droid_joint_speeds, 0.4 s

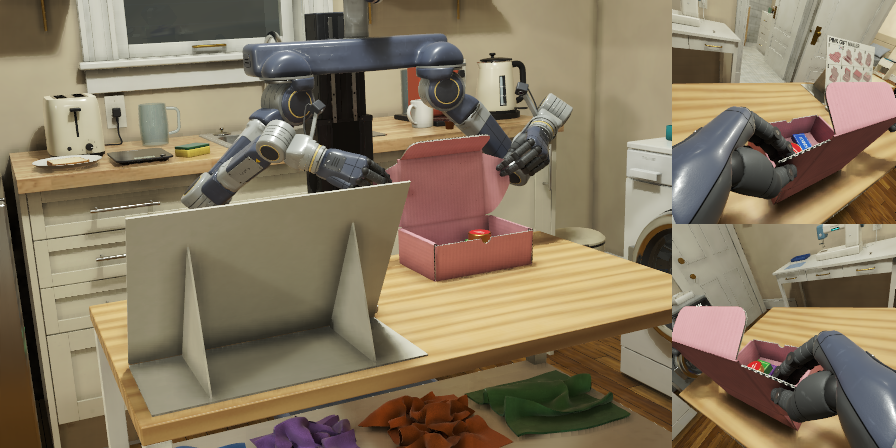R joints 77 50 -71 110 95 -65 24, 441 -140 174, -13 80 -58, 97 21 8, 0, tips 16 40 124, 24 52 125, 6 51 124, -10 40 61, -21 39 55. L joints 75 47 -66 109 93 -70 23, 442 151 174, -13 -80 -59, -97 21 -7, 0, tips 15 -40 124, 23 -52 124, 6 -51 125, -10 -40 62, -21 -39 56. Torso joints 484. Base. Camera 1950 -869 494, -90 37 -23, 39 92 -5

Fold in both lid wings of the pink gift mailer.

[-0.18, 0.10, 0.09, -0.20, 0.18, -0.12, -0.22, 1.00, 0.000, 0.000, 0.000, 0.000, 0.000, 0.000, 0.000, 0.000, 0.000, 0.000, 0.002, -0.007, -0.002, 0.002, -0.007, -0.17, 0.11, 0.07, -0.20, 0.17, -0.09, -0.20, 1.00, 0.000, 0.000, 0.000, 0.000, 0.000, 0.000, 0.000, 0.000, 0.000, 0.000, 0.000, -0.007, -0.002, 0.000, -0.004, 0.000, 0.000, 0.000, 0.000]
